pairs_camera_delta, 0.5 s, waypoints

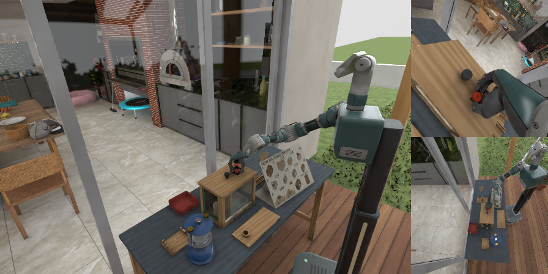R 185 194 1381, 5 90 42, -88 -17 45, 32, tips 15 23 124, 24 70 125, 6 69 125, -10 41 66, -22 39 59. Base. Camera 1803, -5 -90 -43

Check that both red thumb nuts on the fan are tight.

position x=+0 y=-28 z=+9 rotation rx=-0.5 ry=-11.5 rz=-5.7 thumb thumb_x=+0 thumb_y=+0 thumb_z=+0 index index_x=+0 index_y=+1 index_z=+0 middle middle_x=+0 middle_y=+0 middle_z=+0 ring ring_x=+0 ring_y=-1 ring_z=+1 little little_x=+0 little_y=+0 little_z=+0 | base forward=+0 left=+0 turn_left=+0.0
